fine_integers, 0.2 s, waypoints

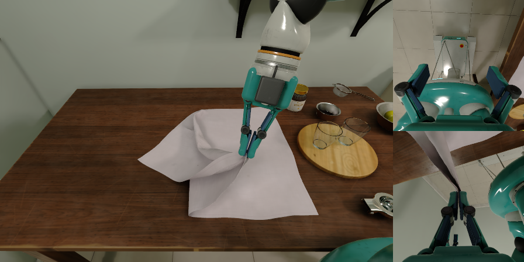R 269 -367 242, 20 36 -91, -94 33 -8, 2. L 437 -36 232, 0 0 -100, 0 -100 0, 96. Camera 357 -134 506, 1 -72 -69, -100 0 -1
26882,-36657,24164,-16067,22329,2474,185,43705,-3581,23175,-31415,11,28,9600

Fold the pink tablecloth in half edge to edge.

22244,-36813,22953,-14422,23050,3315,416,43738,-3598,23158,-31417,11,8,9600
